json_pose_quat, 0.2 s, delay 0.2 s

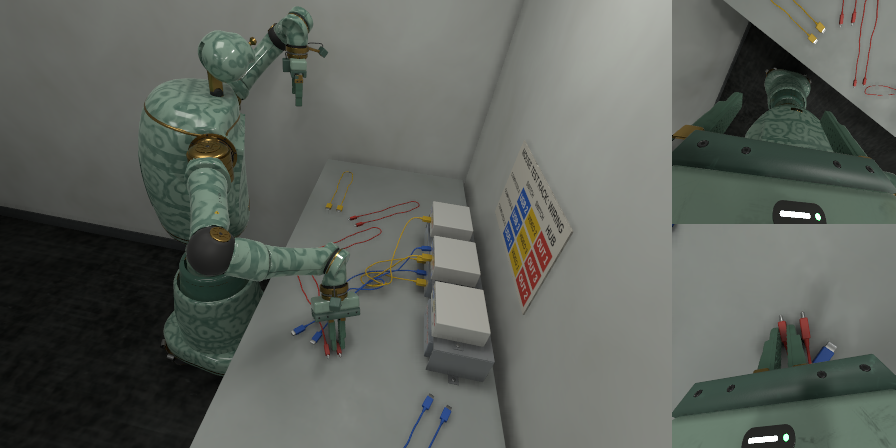R 371 -582 16, 4 -50 -87, -100 -8 0, 10. L 333 105 393, 0 0 -100, 0 -100 0, 110. Base. Camera 215 -1102 793, 18 78 -60, 98 -18 7
{"right": {"position": [0.371, -0.582, 0.016], "rotation": [0.176, 0.708, -0.657, 0.189], "gripper": 0.010}, "left": {"position": [0.333, 0.105, 0.393], "rotation": [0.001, 1.000, 0.001, -0.001], "gripper": 0.110}, "base": [0.000, 0.000, 0.000]}

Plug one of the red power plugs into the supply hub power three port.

{"right": {"position": [0.376, -0.581, 0.069], "rotation": [0.168, 0.736, -0.626, 0.196], "gripper": 0.000}}
